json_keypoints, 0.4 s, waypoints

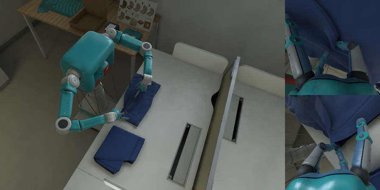R 406 -223 46, 6 64 -76, -14 -75 -64, 0, tips 0 5 118, 75 0 122, 0 11 125, -83 0 119. L 441 62 28, -26 2 -96, 96 -4 -26, 26, tips 0 20 123, 96 0 108, 0 -19 124, -93 0 111. Base. Camera 776 -820 1392, -18 52 -84, 91 42 7
{"right": {"points": [399.5, -300.6, 137.8, 407.6, -215.8, 52.7, 404.9, -230.9, 39.8], "thumb": [0.0, 5.4, 117.8], "index": [75.4, 0.0, 122.2], "middle": [0.0, 10.7, 124.7], "ring": [-83.1, 0.0, 118.8]}, "left": {"points": [472.5, 59.5, 143.4, 463.2, 61.3, 21.6, 419.1, 63.3, 33.6], "thumb": [0.0, 20.5, 123.1], "index": [96.4, 0.0, 108.4], "middle": [0.0, -18.7, 123.5], "ring": [-93.0, 0.0, 111.4]}, "base": [0.0, 0.0, 0.000]}

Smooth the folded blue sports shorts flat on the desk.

{"right": {"points": [399.7, -301.4, 137.4, 407.6, -216.0, 52.8, 404.7, -231.0, 39.8], "thumb": [0.0, 26.2, 97.4], "index": [75.0, 0.0, 121.4], "middle": [0.0, -31.9, 79.4], "ring": [-84.7, 0.0, 117.4]}, "left": {"points": [474.3, 59.3, 143.4, 455.4, 61.7, 24.0, 427.6, 62.9, 31.9], "thumb": [0.0, 11.8, 122.6], "index": [95.7, 0.0, 109.0], "middle": [0.0, -9.5, 122.7], "ring": [-97.1, 0.0, 107.5]}}
